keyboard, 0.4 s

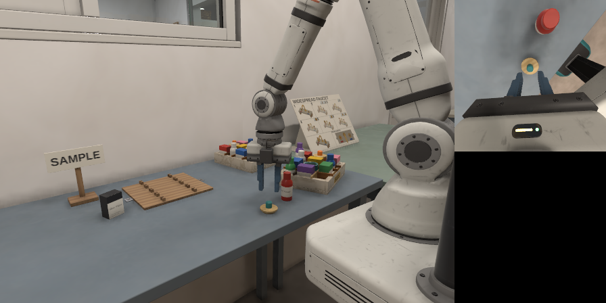R 105 294 734, 0 100 0, 94 0 -33, 32. Base. Camera 368, -1 25 97, 100 3 0

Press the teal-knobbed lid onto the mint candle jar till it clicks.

> f38
